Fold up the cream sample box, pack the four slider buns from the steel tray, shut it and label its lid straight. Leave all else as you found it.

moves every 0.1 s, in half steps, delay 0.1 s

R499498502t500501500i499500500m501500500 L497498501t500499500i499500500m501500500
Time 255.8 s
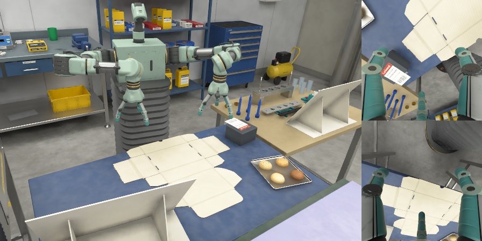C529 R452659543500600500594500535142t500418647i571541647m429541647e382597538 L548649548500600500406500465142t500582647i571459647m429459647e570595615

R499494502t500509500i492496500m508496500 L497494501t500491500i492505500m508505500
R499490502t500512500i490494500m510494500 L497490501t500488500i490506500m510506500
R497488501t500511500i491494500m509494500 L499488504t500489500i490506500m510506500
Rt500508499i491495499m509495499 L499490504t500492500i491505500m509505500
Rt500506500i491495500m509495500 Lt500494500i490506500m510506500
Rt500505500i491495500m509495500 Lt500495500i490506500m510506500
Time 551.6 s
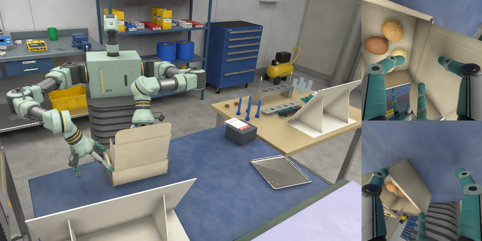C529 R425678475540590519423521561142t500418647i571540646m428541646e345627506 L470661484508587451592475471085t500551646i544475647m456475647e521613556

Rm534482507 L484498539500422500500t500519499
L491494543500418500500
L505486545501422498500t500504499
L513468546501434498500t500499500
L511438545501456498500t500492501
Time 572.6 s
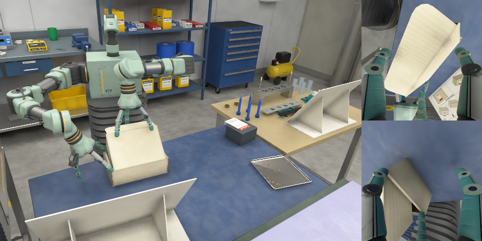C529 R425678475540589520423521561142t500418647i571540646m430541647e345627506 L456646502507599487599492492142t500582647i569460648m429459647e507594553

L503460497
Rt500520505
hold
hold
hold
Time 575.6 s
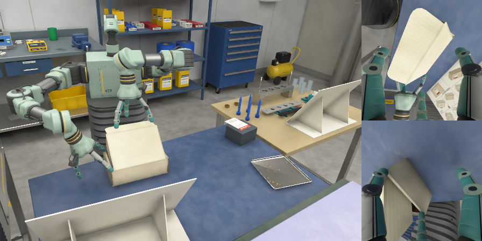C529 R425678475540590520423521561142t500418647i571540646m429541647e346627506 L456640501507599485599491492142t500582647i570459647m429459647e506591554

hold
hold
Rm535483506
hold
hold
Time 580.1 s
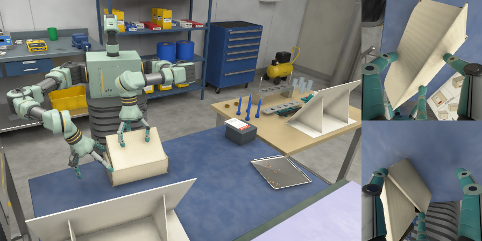C529 R425678475540590519423521561142t500418647i571540646m429541646e346627506 L459662496509598482599490492103t500558647i554469646m449471646e509606550

Rt500518505 L504528493493500496500t500494500i490505501m509505500
L496530511483500493500m508504500
Rm534484507 L493530521478500491500
L494522519
L496512511491500495500
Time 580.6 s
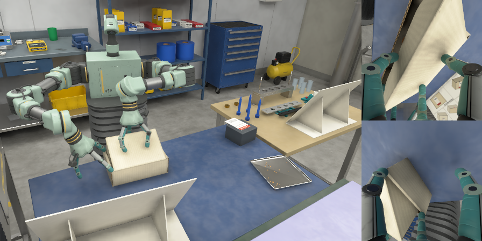C529 R425678475540590519423521561142t500418647i571540646m429541647e346627506 L459667495512596474599486493096t500553647i552470647m453475647e510608550

Rm534484507 Lt500501500i494503500m503500500
Li496502500m502499500
Lt500502500i497502500m501498500
Lt500502500i498501500m500497500
hold
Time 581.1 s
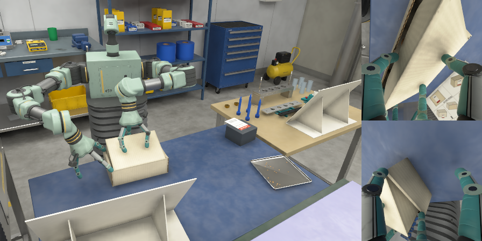C529 R425678475540590520423521561142t500418647i571540646m429541647e346627506 L459668496513595472599484493097t500555647i553469646m452475647e510608550

L499502504504500501500t500502500
L497504510513500506500i497502501
L493510517518502508500t500502500m500497501
L490514526517502507500
L485518533m502498500
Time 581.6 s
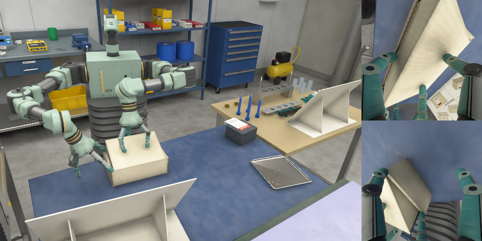C529 R425678475540590520423521561142t500418647i571540646m429541647e346627506 L458669498510597478599488492101t500557647i553469647m450473647e510610550

L484522537498500499500i498501500m500498500
R497524503 L484526537491500495500
R497520503 L490520526m500498500
L493512515m501498500
Lm502498500
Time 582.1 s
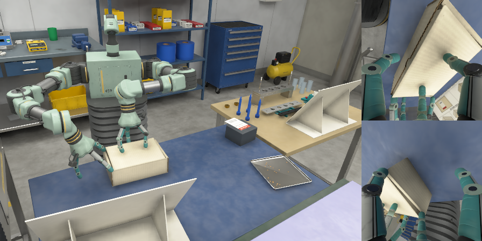C529 R425678475540590520423521561142t500418647i571540646m430541647e346626506 L455673504511596476599487492101t500558647i550471647m448472647e511612550

R499522504 Lm503498500
Rt500518504m531485505 Lm504498500
R499498502500500500500 L499498502500500500500
Rt500517504m530486505 Lm504498500
Rm525489504 Lm504498500
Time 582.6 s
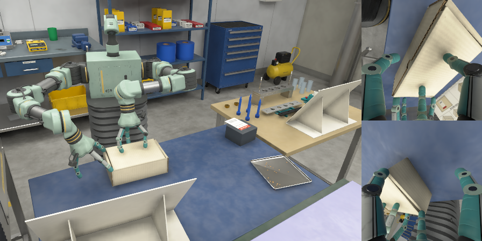C529 R425677475540589521423520561132t500426649i571540646m443534651e345626506 L455674504511596476599487493101t500558647i550471647m449471646e511612550

Rt500506502m503498501 L502498501m503499500
Rt500503501m478510496
Rt500501500m473513494
R500510506498498508500t500498499m478511494 L500502508
R500512508496498513500t500495499m484507495 L498508514
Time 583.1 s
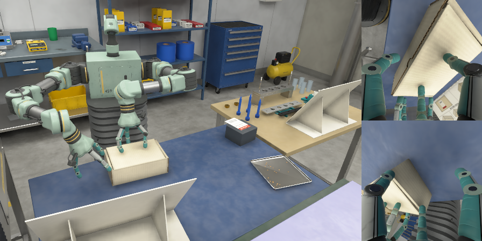C529 R425678475541589520423522561133t500429650i571540646m439537650e345626506 L455673504511596475599487493099t500558647i550471647m451470646e511612550

R500504508496498513500t500492498m493503497 L497512518m500500501
R500492506t500492498m498501499 L497514516
R501486504 L499510510
R499486502 L500504506
R490472499 L498480506m502500500
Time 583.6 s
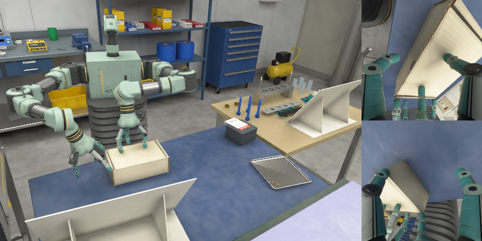C529 R424678475536592518422519560142t500420647i571540646m429541646e346624506 L454675506511596475599487493101t500558647i550471647m449470647e511613550

R478452495 L498454508
R468434488 L498432506
R466430487 L498424506m500501500
R473446492 L498442506m499501500
hold
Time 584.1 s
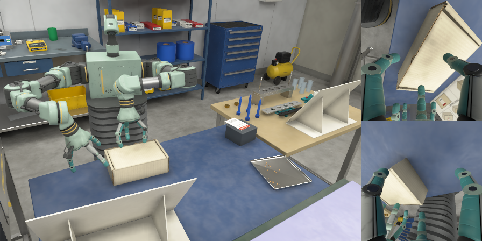C529 R419668473535592518422518559142t500419647i571540646m429541646e344617507 L454666507511596475599487493100t500558647i550471647m450471647e511606551

hold
R500494500 L501494503
hold
hold
hold
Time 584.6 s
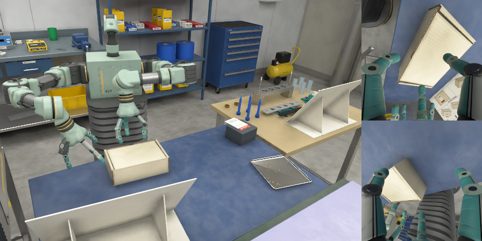C529 R418665472535592518422518559142t500419647i571540646m429541646e344616507 L454663507511596476599487493100t500558647i550471647m450471647e511605551

R501498504
hold
hold
L501496504
hold
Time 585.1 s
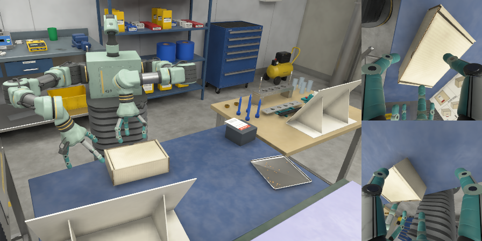C529 R418665473535592518422518559142t500419647i571540646m429541646e344617507 L454663507511596476599487493100t500558647i550471647m450471647e511605551

hold
L501498503
hold
hold
hold
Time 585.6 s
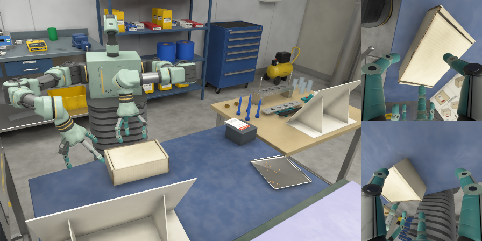C529 R418665473535592518422518559142t500419647i571540646m429541646e344617507 L454663507511596476599487493100t500558647i550471647m450471647e511604551

hold
hold
hold
hold
hold
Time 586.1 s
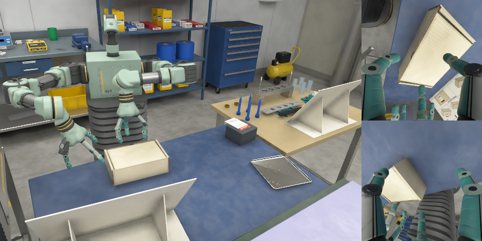C529 R418665473535592518422518559142t500419647i571540646m429541646e344617507 L454663507511596476599487493100t500558647i550471647m450471647e511604551

hold
hold
hold
hold
hold
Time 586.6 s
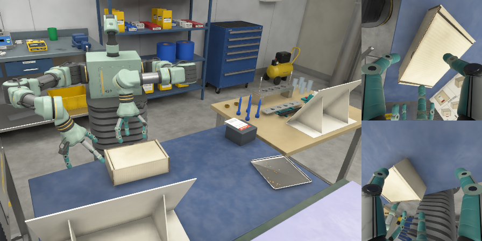C529 R418665473535592518422518559142t500419647i571540646m429541646e344617507 L454663507511596476599487493100t500558647i550471647m450471647e511604551

hold
hold
hold
hold
hold
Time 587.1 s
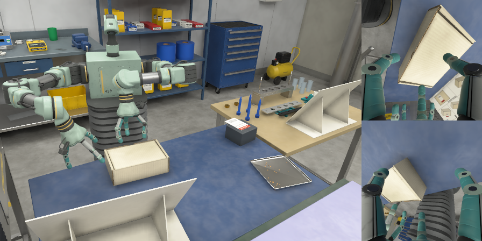C529 R418665473535592518422518559142t500419647i571540646m429541646e344617507 L454663507511596476599487493100t500558647i550471647m450471647e511604551

hold
hold
hold
hold
hold
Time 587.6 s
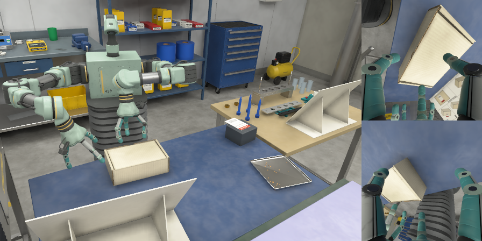C529 R418665473535592518422518559142t500419647i571540646m429541646e344617507 L454663507511596476599487493100t500558647i550471647m450471647e511604551

hold
hold
hold
hold
hold
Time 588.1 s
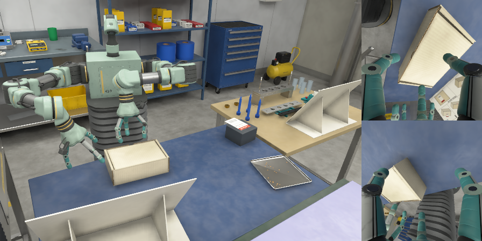C529 R418665473535592518422518559142t500419647i571540646m429541646e344617507 L454663507511596476599487493100t500558647i550471647m450471647e511604551

hold
hold
hold
hold
hold
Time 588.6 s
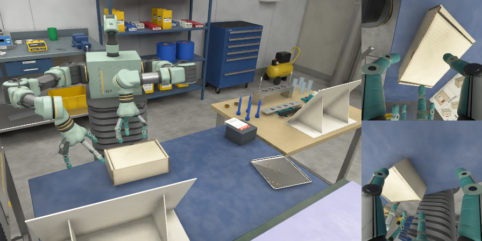C529 R418665473535592518422518559142t500419647i571540646m429541646e344617507 L454663507511596476599487493100t500558647i550471647m450471647e511604551

hold
hold
hold
hold
hold
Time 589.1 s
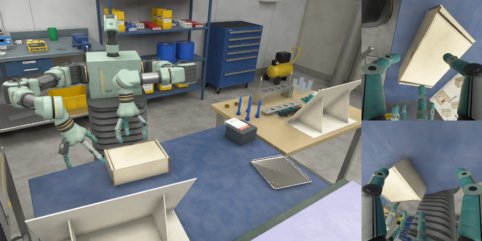C529 R418665473535592518422518559142t500419647i571540646m429541646e344617507 L454663507511596476599487493100t500558647i550471647m450471647e511604551

hold
hold
hold
hold
hold
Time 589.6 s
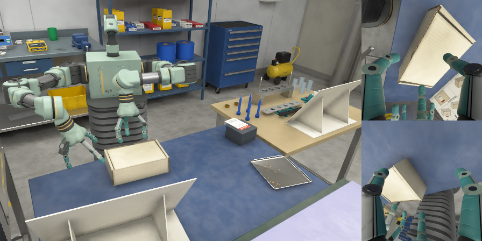C529 R418665473535592518422518559142t500419647i571540646m429541646e344617507 L454663507511596476599487493100t500558647i550471647m450471647e511604551

hold
hold
hold
hold
hold
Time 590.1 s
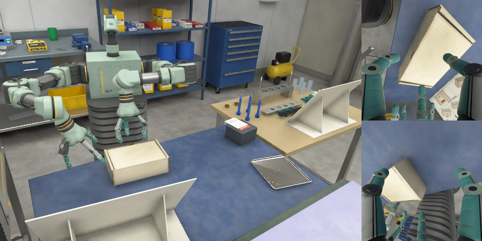C529 R418665473535592518422518559142t500419647i571540646m429541646e344617507 L454663507511596476599487493100t500558647i550471647m450471647e511604551

hold
R520488502496522513500t500506500i494497501m506496501 L530496503t500495500i496503500m505502500
R541478502491544529500t500512500i489494501m511493501 L558496501t500489500i490506500m510506500
R560470502489560541500i489494500m510494500 L584498501t500489500
R568468502488566545500t500509499i491495499m509495499 L594498502i490506500m510506500
